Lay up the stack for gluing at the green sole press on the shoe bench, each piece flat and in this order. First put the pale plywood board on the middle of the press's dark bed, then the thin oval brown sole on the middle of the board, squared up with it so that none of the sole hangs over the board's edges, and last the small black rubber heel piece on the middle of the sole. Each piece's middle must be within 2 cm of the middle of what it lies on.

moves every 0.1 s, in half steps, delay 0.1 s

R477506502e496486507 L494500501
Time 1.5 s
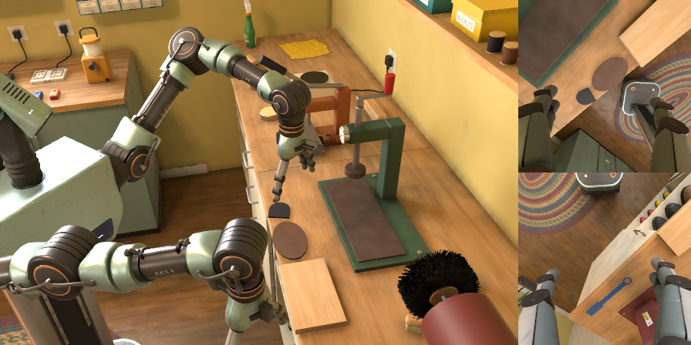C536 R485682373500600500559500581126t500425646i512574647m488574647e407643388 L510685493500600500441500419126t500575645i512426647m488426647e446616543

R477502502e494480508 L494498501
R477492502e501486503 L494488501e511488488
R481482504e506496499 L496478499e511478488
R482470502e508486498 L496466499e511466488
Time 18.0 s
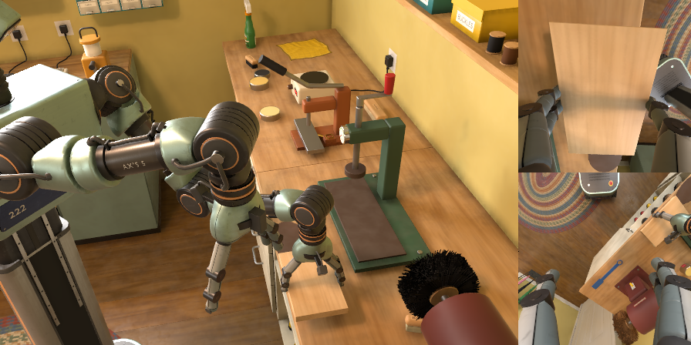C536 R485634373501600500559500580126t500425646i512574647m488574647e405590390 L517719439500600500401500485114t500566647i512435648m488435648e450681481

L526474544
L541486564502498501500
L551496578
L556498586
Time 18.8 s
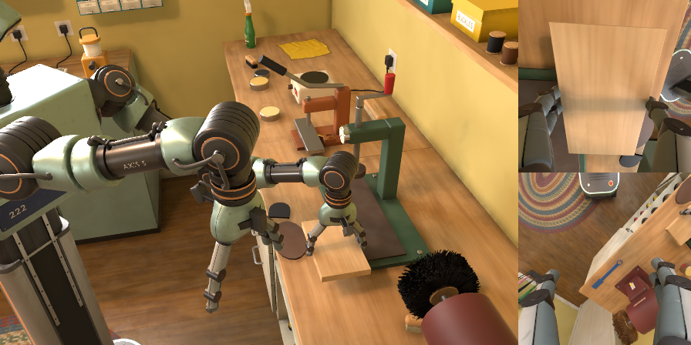C536 R486634373501600500559500580126t500425646i512574647m488574647e405590390 L538715469499600500401499484114t500566647i512435648m488435648e464671499

L547498580
L541496571
L530496556
L518496538
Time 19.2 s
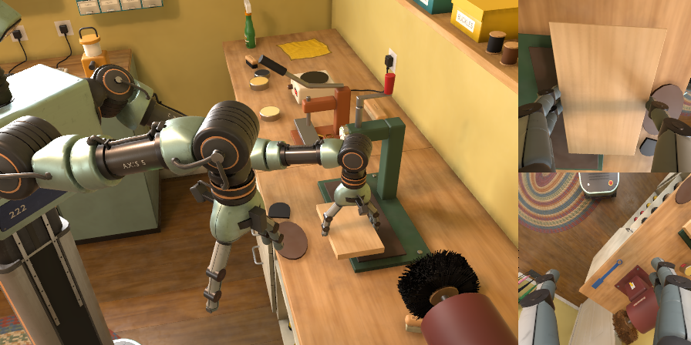C536 R486634373501600500559500580126t500425646i512574647m488574647e405589390 L547715483499600500401499484114t500566647i512435648m488435648e469663504

L505498521
hold
L493496500
hold
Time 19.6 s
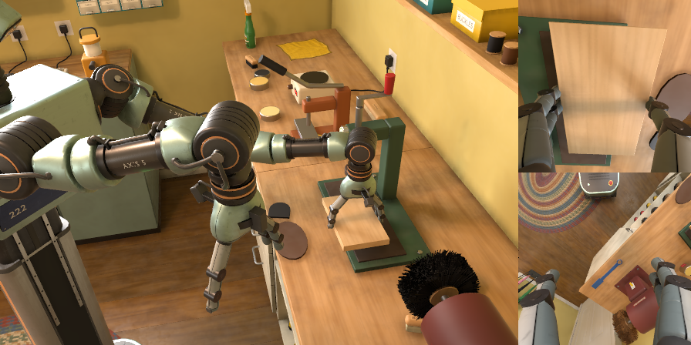C536 R486634373501600500559500580126t500425646i512574647m488574647e405589390 L550715487500600500401500484114t500566647i512435648m488435648e470662505

hold
hold
L493496500
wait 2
R472518503 L493494500
R472524503e512540496 Le511490488
R466540504503500507500e512552496 L493494500e512498489
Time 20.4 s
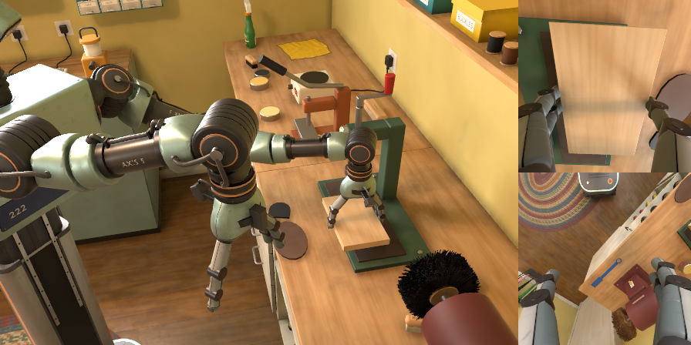C536 R486633373502600499559499581126t500425646i512574647m488574647e405590390 L550715486500600500401500484114t500566647i512435648m488435648e470662505

R469550503e512562496 Le514506490
R479536503e508556498 Le514508490
R479542503e510562499 Le514512490
R478540504e508562498 Le515512488
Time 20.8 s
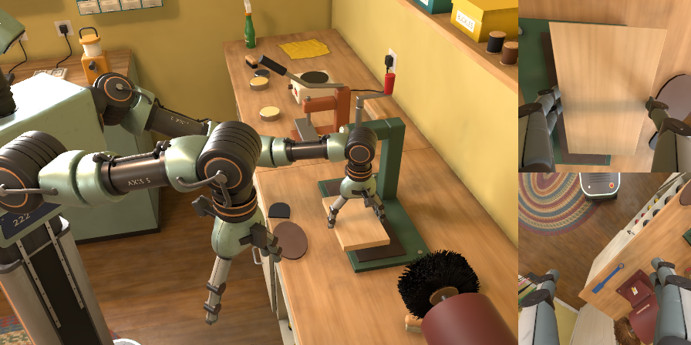C536 R485643373498600501559500580126t500425646i512574647m488574647e406597389 L550715486500600500401500484114t500566647i512435648m488435648e471668505

R479538503e508560498 Le515512488
R479534503e507556500 L494498498e513508487
R479528503e508548498 Le513504487
R479522503e507540500
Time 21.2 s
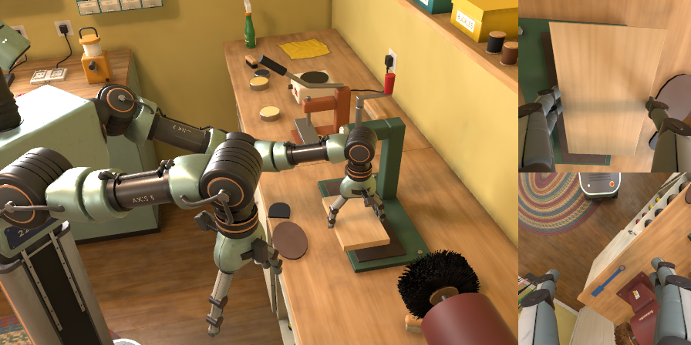C536 R485649373499600501559500581126t500425646i512574647m488574647e406604389 L550715486500600500401500484114t500566647i512435648m488435648e472673505

Re508532498
hold
L494498501
hold
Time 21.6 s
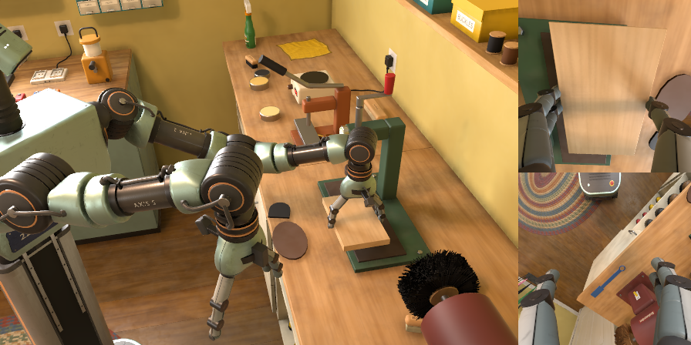C536 R485650373499600501559500581126t500425646i512574647m488574647e406605389 L550715486500600500401500484114t500566647i512435648m488435648e472673505

hold
L499494516
L507492536
L517498557
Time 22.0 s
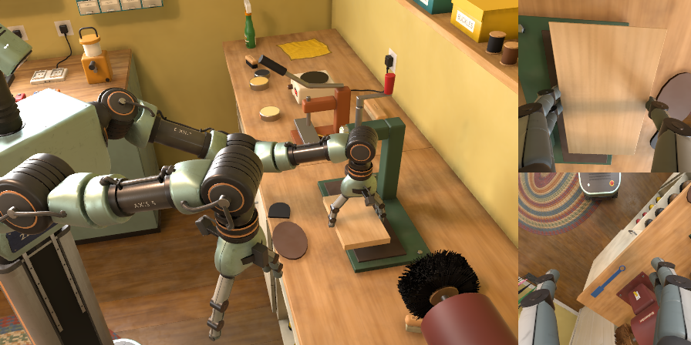C536 R485650372499600501559500581126t500425646i512574647m488574647e406605389 L551715490500600500401500484114t500566647i512435648m488435648e473672507

L522508571
L521522569
L516532559
L503536536
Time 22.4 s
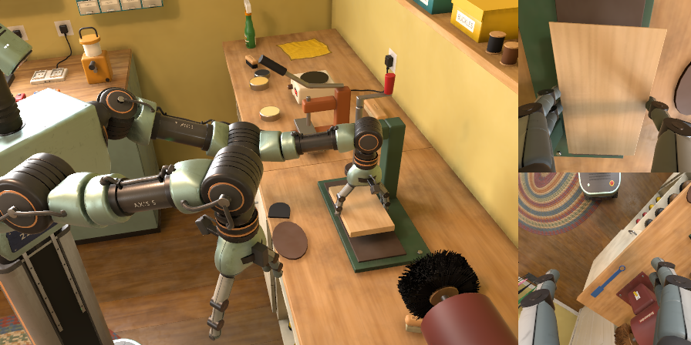C536 R485650373499600501559500581126t500425646i512574647m488574647e406606389 L558719503499600500401499484114t500566647i512435648m488435648e476665509

L493532517
L488526504
L486518500
hold
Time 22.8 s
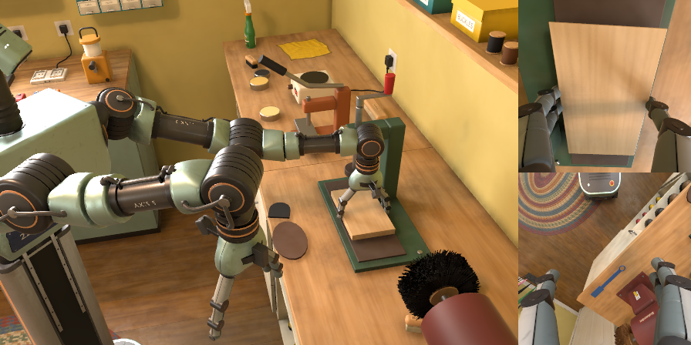C536 R485650373499600501559500581126t500425646i512574647m488574647e406605389 L559726505499600500401499484114t500566647i512435648m488435648e477663508

L483500500
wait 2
Lt500478503i500518503m500518503
Lt500493501i500506501m500506501
Lt500501500i500499500m500499500
Lt500502500i500498500m500498500
Lt500503501i500497501m500497501
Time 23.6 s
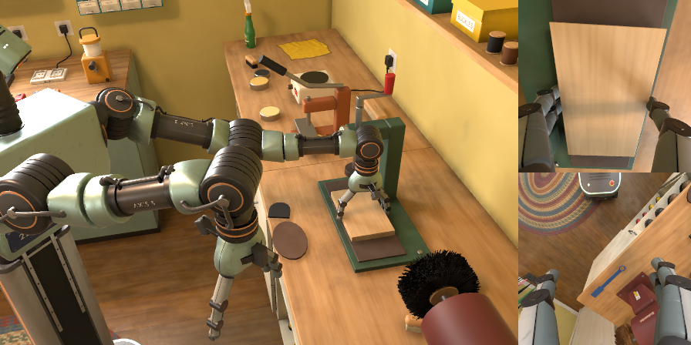C536 R485650373499600501559500581126t500425646i512574647m488574647e406606389 L558726505500600500401500484119t500568646i512432647m488432647e476664508

Lt500503501i500496501m500496501
Lt500506500i500496500m500496500
L486496500i500497499m500497499
L486494500t500503499m500498499
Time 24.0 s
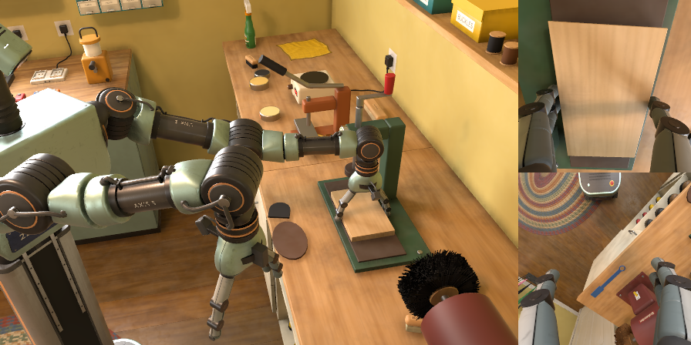C536 R485650373499600501559500581126t500425646i512574647m488574647e406606389 L558726505500600500401500484126t500574646i512428647m488428647e477664508

L486480500
L486462500
L481446499i500499500
L472436495499498497500
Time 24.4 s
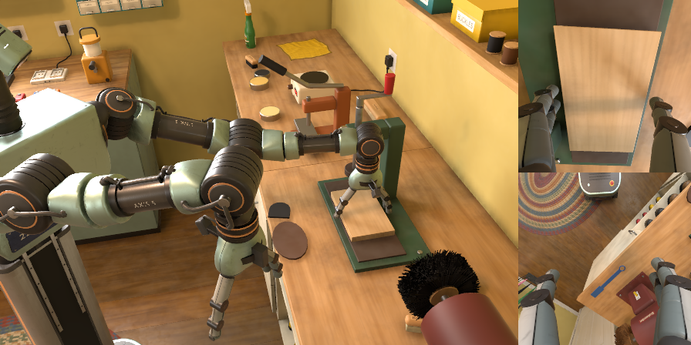C536 R485650373499600501559500581126t500425646i512574647m488574647e406606389 L558721505500600500401500484126t500575646i512427647m488427647e476664509

L458450491
L442478485
L434498480498500499500
L426504477
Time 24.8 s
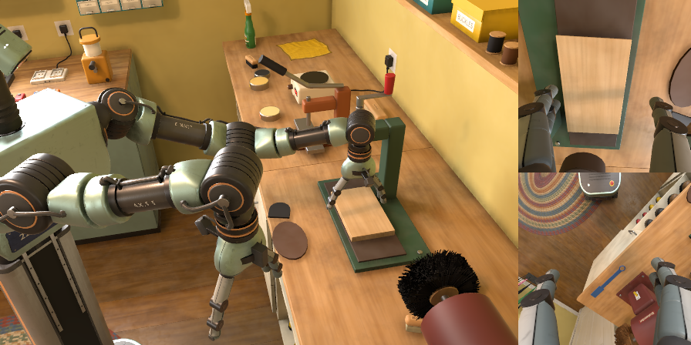C536 R485650373499600501559500581126t500425646i512574647m488574647e406606389 L548714502502600500401502484126t500575646i512426647m488427647e470674519

L411506471
L396506468
L386508465500500500500
L391508468
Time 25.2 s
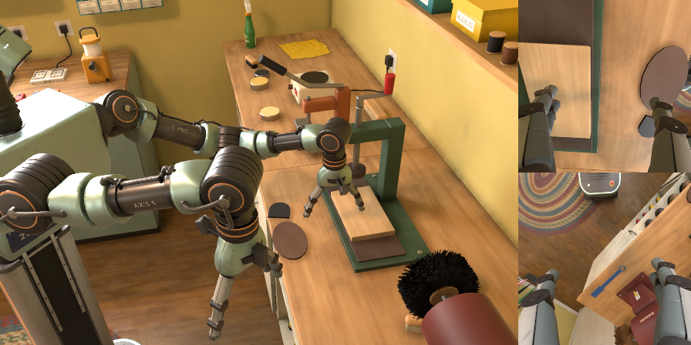C536 R485650373499600501559500581126t500425646i512574647m488574647e406606389 L531715496502600500401502484126t500575646i512426647m488427647e459680533

L399508468498498499500
L412506472
R481506504 L431506478
L454504486
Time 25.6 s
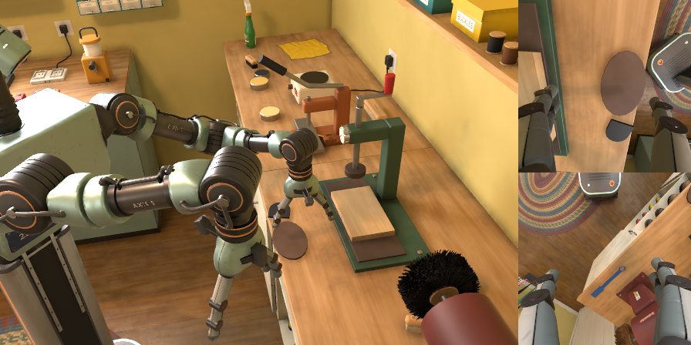C536 R484650373499600501559500581126t500425646i512574647m488574647e406606389 L510716489503600500401503484126t500575646i512426647m488427647e453680542

L477502494
hold
hold
hold
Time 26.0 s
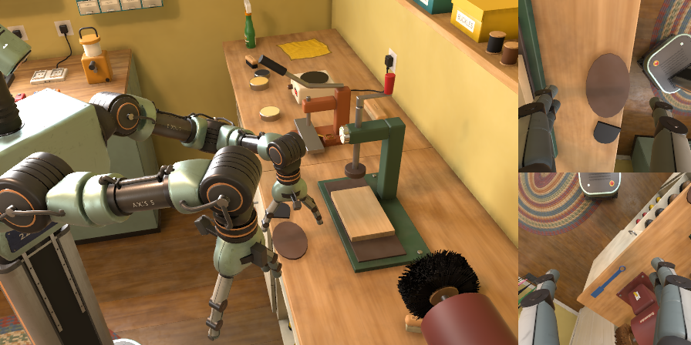C536 R484650373499600501559500581126t500425646i512574647m488574647e406605389 L508717488503600500401503483126t500575646i512426647m488427647e452680543

hold
hold
L496500502
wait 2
Lt500504498i500501499m500502499
Li500503500m500504500
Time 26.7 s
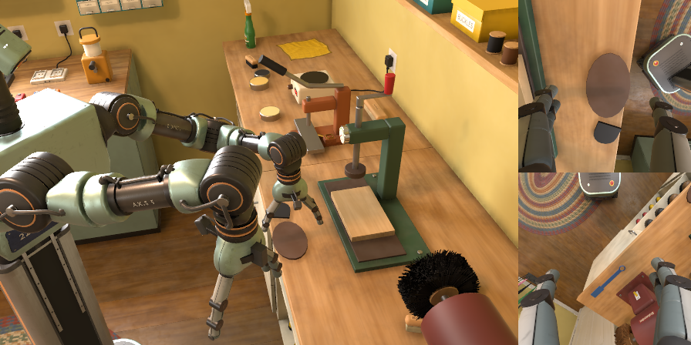C536 R484650373499600501559500581126t500425646i512574647m488574647e406605389 L508717488503600500401502483126t500575646i512426647m488427647e452680543

Li500504500m500504500
Li500506501m500507501
Li500506501m500507501
Li500506500m500507500
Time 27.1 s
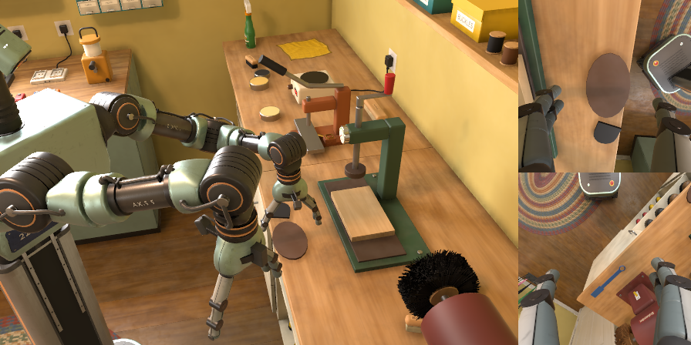C536 R484650373499600501559500581126t500425646i512574647m488574647e406605389 L508717488503600500401502483126t500579644i512433647m488435647e452680543

Li500506500m500506500
Li500506500m500506500
Li500507500m500507500
Li500507499m500507499
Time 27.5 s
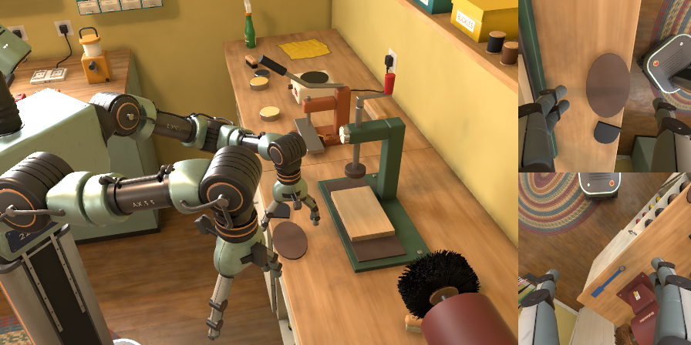C536 R484650373499600501559500581126t500425646i512574647m488574647e406605389 L508717488503600500401502483120t500579644i512440647m488442647e452680543

Li500506499
Li500505499
L496502502
L496516502i500501500
L494532501502502501500
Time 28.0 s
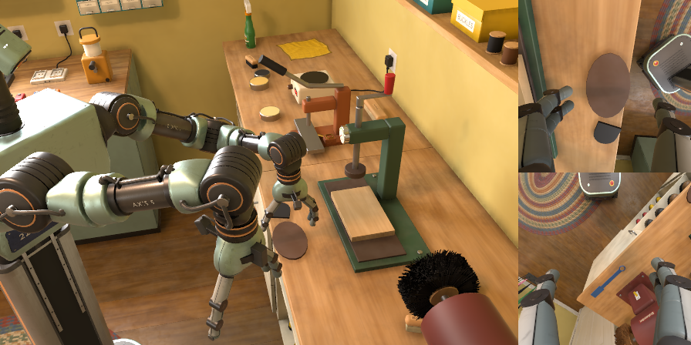C536 R484650373499600501559500581126t500425646i512574647m488574647e406605389 L508718488503600500401502483114t500579644i512448646m488447646e451681543

L494544501
L496550499
L497544501
L496534502
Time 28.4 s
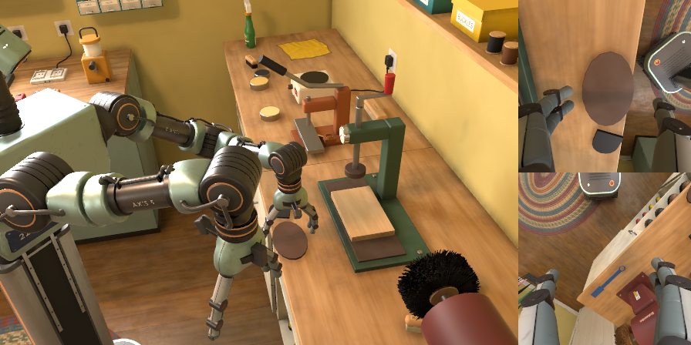C536 R484650373499600501559500581126t500425646i512574647m488574647e405605389 L508726488502600500401502484114t500579644i512447646m488447646e448686541

L496524502
L496520499
L496512499
hold
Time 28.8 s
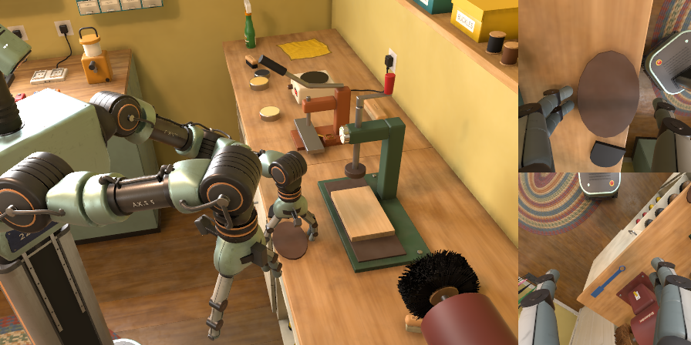C536 R484650373499600501559500581126t500425646i512574647m488574647e406605389 L508731488502600500401502484114t500579644i512447646m488447646e447688540

hold
hold
Li500515500m500515500
L497500501
hold
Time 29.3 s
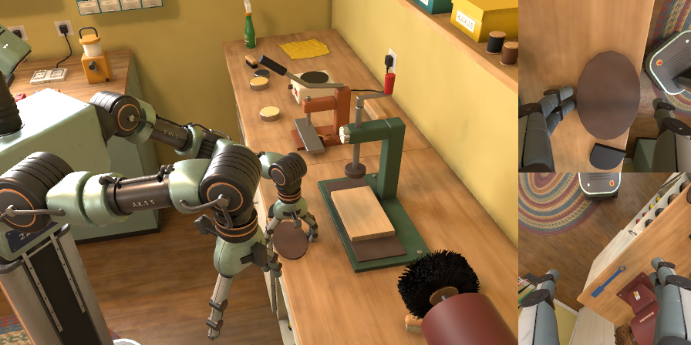C536 R484650373499600501559500581126t500425646i512574647m488574647e406605389 L508732488502600500401502484108t500579644i512454647m488453647e447688540

Li500511500m500509500
Li500511500m500509500
Li500511500m500509500
Lt500501500i500507500
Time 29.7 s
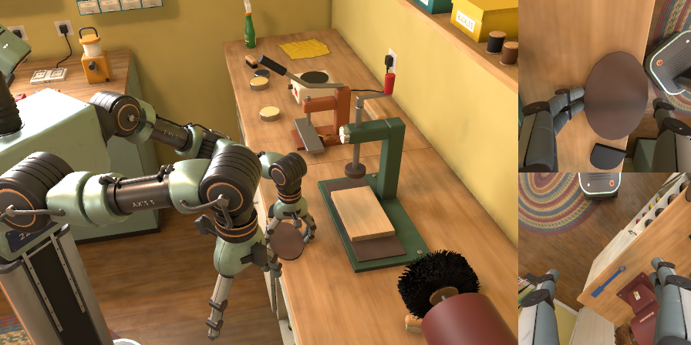C536 R484650373499600501559500581126t500425646i512574647m488574647e406605389 L508732488502600500401502484096t500579644i512466647m488465647e447688540

Li500501500m500501500
Lt500501500i500493500m500495500
Lt500501499i500487499m500489499
Li500486499m500486499
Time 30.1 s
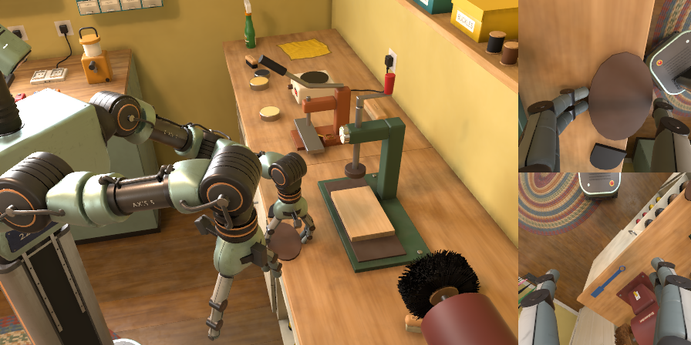C536 R484650373499600501559500581126t500425646i512574647m488574647e406605389 L508732488502600500401502484098t500580644i512465646m488464646e447688540

Li500485499m500492500
Lt500501500i500495500m500500501
L497502501i500504501m500505501
Li500508501m500510501
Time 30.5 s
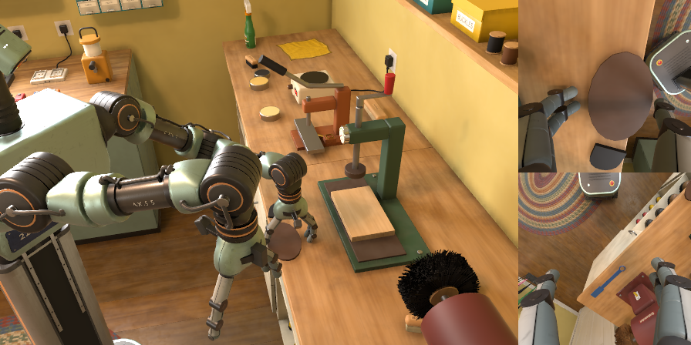C536 R484650373499600501559500581126t500425646i512574647m488574647e406605389 L508732488502600501401502484108t500581643i512455646m488457647e447688540

L494504501t500499501i500507501m500514500
L494504501500500500500i500504500m500516499
Lt500498500m500516498
Li500502500m500510498
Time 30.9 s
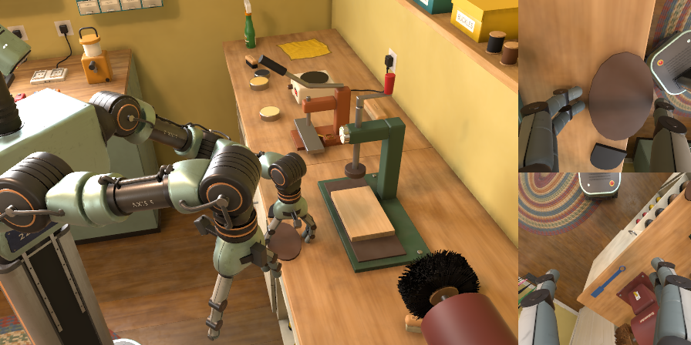C536 R484650373499600501559500581126t500425646i512574647m488574647e406605389 L508732488503600501401503484099t500581644i512461647m488469646e447688540

Lt500491501i500504500m500499500
Lt500494502i500505500m500497501
hold
Li500505500
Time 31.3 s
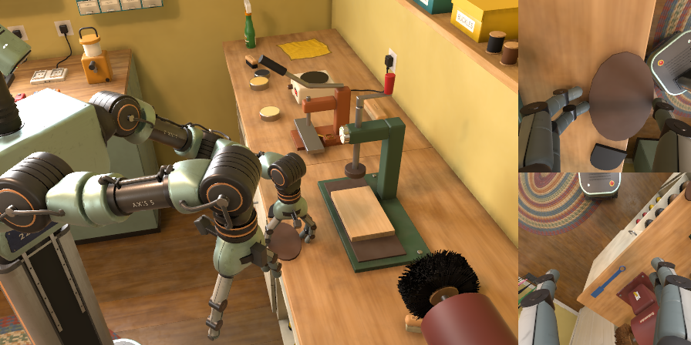C536 R484650373499600501559500581126t500425646i512574647m488574647e406605389 L508732488503600501401503484094t500577644i512462646m488469646e446688540

Li500505500
Li500505500
Li500505500
Li500505500
Li500505500
Li500505500
Li500505500
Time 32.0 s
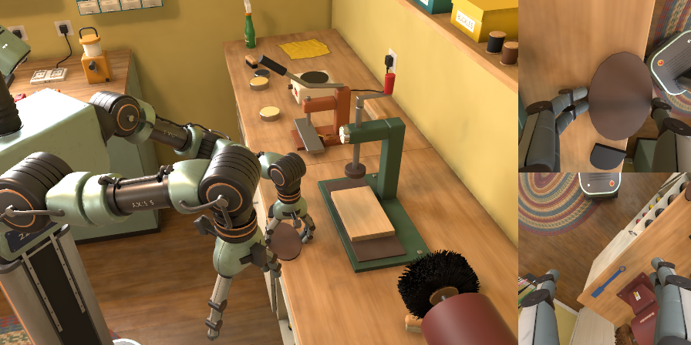C536 R484650373499600501559500581126t500425646i512574647m488574647e406605389 L508732488503600501401503484090t500577644i512469647m488469647e447688540

R483504503 Li500505500
Li500505500
Lt500488502i500501500m500502500
R482506502 Lt500483502i500504499m500505499
hold
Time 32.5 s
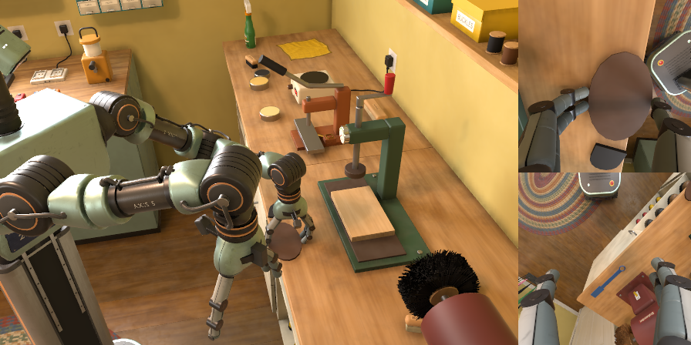C536 R484650373499600501559500581126t500425646i512574647m488574647e406607389 L508732488503600501401503484088t500574644i512470647m488469647e447688540

Li500506499
L499502502i500506499m500506499
L499498502i500505499
L499494502i500506499m500508499
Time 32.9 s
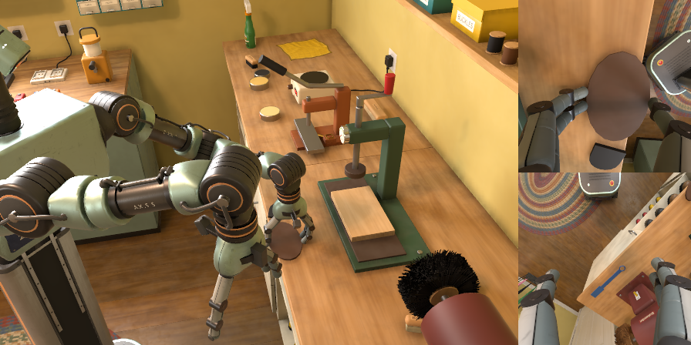C536 R484650373499600501559500581126t500425646i512574647m488574647e406607389 L508732488503600501401503484086t500571644i512468647m488467647e447688540

L497490501
L497488501
L496486502m500505499
L496476502
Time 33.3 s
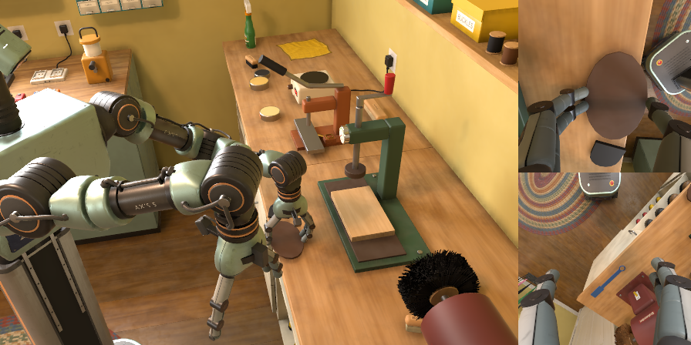C536 R485650373499600501559500581126t500425646i512574647m488574647e406607389 L508730488502600501401502484081t500568644i512469647m488469647e447687541

L496468499
L496464499
L497466501
L496478502
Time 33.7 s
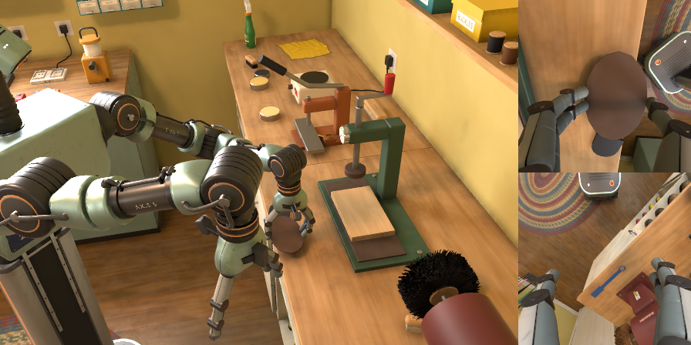C536 R485650373499600501559500581126t500425646i512574647m488574647e406607389 L508723488502600501401502484081t500568644i512469647m488469647e450684542

hold
hold
hold
L501480503
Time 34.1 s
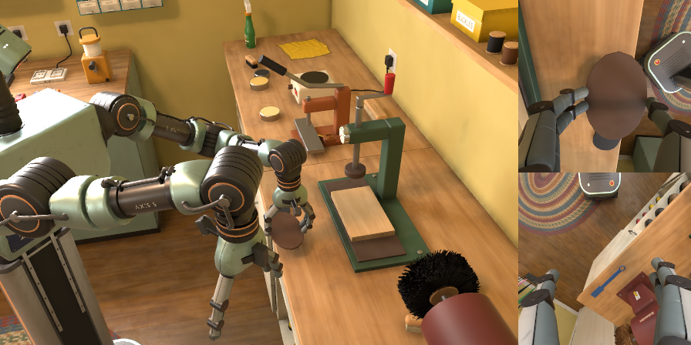C536 R485650373499600501559500581126t500425646i512574647m488574647e406607389 L508722488502600501401502484081t500568644i512469647m488469647e450683542

L511462505
L539460514
L564472524501500498500
L584486530501500496500
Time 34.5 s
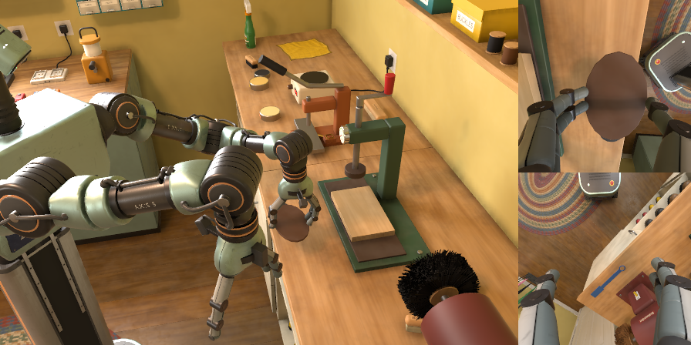C536 R485650373499600501559500581126t500425646i512574647m488574647e406607389 L518714492503600501401503484081t500568644i512469647m488469647e455680540

L593496534
L595504535501502496500
L594504532501502496500
L596504533502500494500
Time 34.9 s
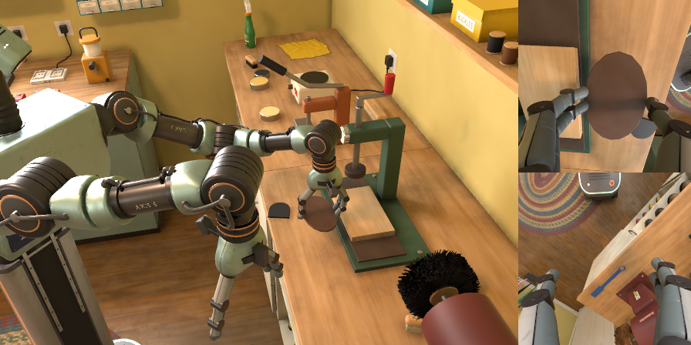C536 R485650373499600501559500581126t500425646i512574647m488574647e406607389 L539715499505600500401505485081t500568644i512469647m488469647e462679529

L594504532502500494500
L582504529
L570504525
L552510520
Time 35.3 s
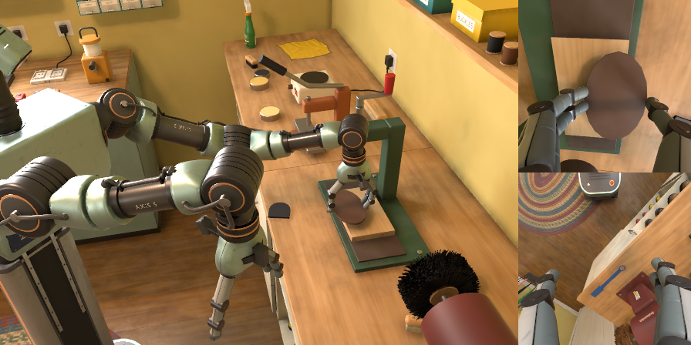C536 R485650373499600501559500581126t500425646i512574647m488574647e406607389 L555716504506600500401506485081t500568644i512469647m488469647e472671516

L533518515
L514524507
L501522503
L493516503501500498500
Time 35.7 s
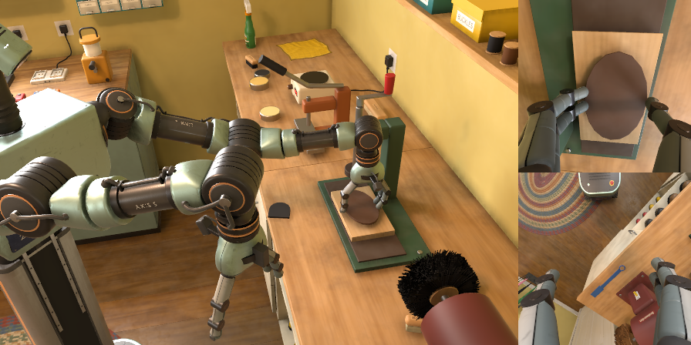C536 R485650373499600501559500581126t500425646i512574647m488574647e406607389 L561720506506600501401506485081t500568644i512469647m488469647e476665510

hold
hold
hold
Lt500495502i500504500m500504500
Lt500498501i500501500m500501500
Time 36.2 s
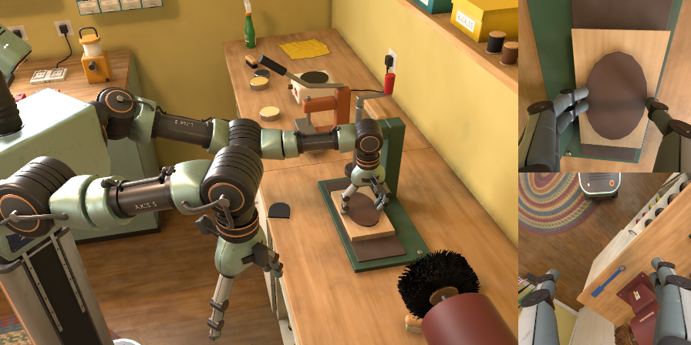C536 R485650373499600501559500581126t500425646i512574647m488574647e406607389 L562721506506600501401507485081t500568645i512469647m488469647e476664509

Lt500501500i500499500m500499500
Lt500502500i500497500m500497500
Lt500504499i500496500m500496500
Lt500504499i500494500m500494500
